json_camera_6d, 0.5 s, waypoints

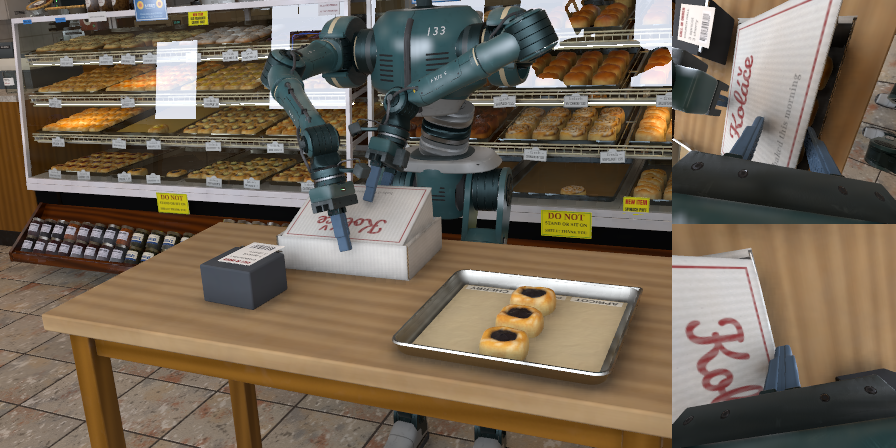R 17 41 1534, 23 97 2, -45 13 -89, 0. L 83 -54 1656, -27 96 -2, 43 14 89, 55. Base. Camera 559, -8 -95 -29
{"right": {"position": [0.017, 0.041, 1.534], "rotation": [0.866, -0.191, -0.462, -0.445, 0.127, -0.887], "gripper": 0.000}, "left": {"position": [0.083, -0.054, 1.656], "rotation": [-0.863, -0.235, 0.448, 0.427, 0.136, 0.894], "gripper": 0.055}, "base": [0.000, 0.000, 0.000]}

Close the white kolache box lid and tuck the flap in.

{"right": {"position": [0.017, 0.042, 1.535], "rotation": [0.865, -0.189, -0.464, -0.446, 0.132, -0.885], "gripper": 0.000}, "left": {"position": [0.091, -0.046, 1.673], "rotation": [-0.863, -0.238, 0.445, 0.427, 0.127, 0.895], "gripper": 0.054}, "base": [0.000, 0.000, 0.000]}
